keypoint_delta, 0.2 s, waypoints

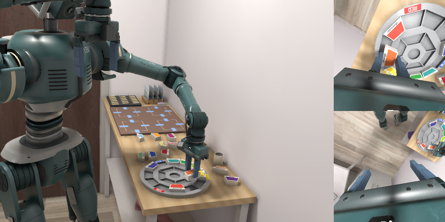R -167 180 847, 0 100 0, 55 0 84, 110. L 136 608 1117, -1 100 -1, -59 0 81, 33. Base. Camera 683, 2 32 95, 100 -7 0

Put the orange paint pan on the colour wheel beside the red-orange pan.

R500500500 L498505483506500498495500502
